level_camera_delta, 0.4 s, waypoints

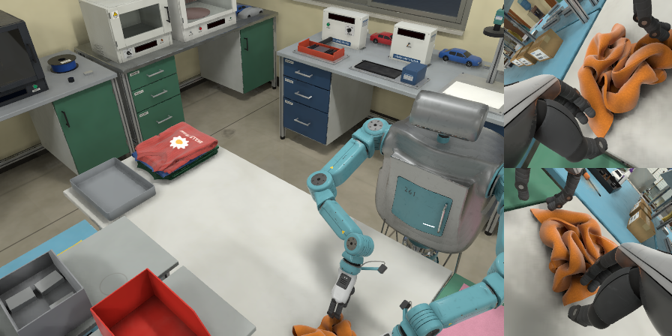R 230 1157 781, 0 100 0, -63 0 -78, 34, tips 15 22 125, 21 71 125, 4 71 126. L 291 1159 607, 0 100 0, 98 0 18, 34, tips 15 -23 124, 21 -71 125, 4 -71 125. Base. Camera 1204, -3 60 80, 100 4 0

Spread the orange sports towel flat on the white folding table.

R501525499500501501501t500500500i500500499m500500499 L498522499500500500501t500500500i500500500m500500500 B500500500
